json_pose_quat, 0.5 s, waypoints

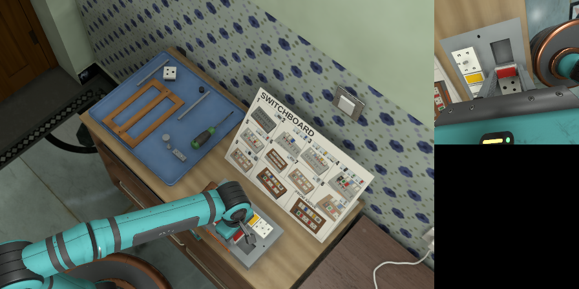R 449 -274 60, -2 -13 -99, -99 17 0, 44. Camera 33 -493 1500, 39 27 -88, 58 -82 0
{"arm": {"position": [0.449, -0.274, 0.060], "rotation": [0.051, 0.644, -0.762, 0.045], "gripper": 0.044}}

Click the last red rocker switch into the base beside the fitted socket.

{"arm": {"position": [0.449, -0.274, 0.056], "rotation": [0.050, 0.643, -0.763, 0.043], "gripper": 0.034}}
